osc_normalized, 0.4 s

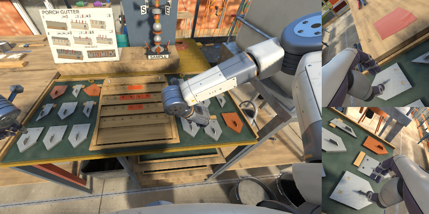R 438 -182 88, 15 -6 -99, -1 -100 6, 26, tips 15 26 125, 24 67 125, 6 67 125, -10 40 66, -21 39 60. L 444 556 88, 14 6 -99, -2 -100 -6, 26, tips 15 -26 124, 24 -68 125, 7 -68 125, -10 -40 66, -21 -39 59. Base. Camera 128 -6 558, 65 -5 -76, -8 -100 0

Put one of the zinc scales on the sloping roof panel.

[0.013, 0.036, -0.240, 0.007, 0.012, 0.041, 0.65, 0.004, 0.049, -0.011, -0.004, -0.026, -0.005, 0.000, -0.028, -0.008, 0.000, 0.000, 0.000, -0.006, 0.000, -0.001, 0.000, 0.000, 0.000, 0.000, 0.000, 0.000, 0.46, 0.000, 0.000, 0.000, 0.000, 0.000, 0.000, 0.000, 0.000, 0.000, 0.000, 0.000, 0.000, 0.000, 0.000, 0.000, 0.000, 0.000, 0.000]
